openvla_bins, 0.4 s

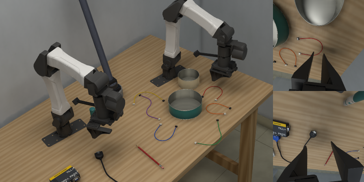R -153 154 1806, 12 79 60, 40 -59 70, 75. L 361 -63 2098, 9 79 61, 60 -53 60, 28. Camera 1336, -10 -78 -61

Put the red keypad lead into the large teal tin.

104 139 116 128 115 119 255 138 132 141 127 121 123 85
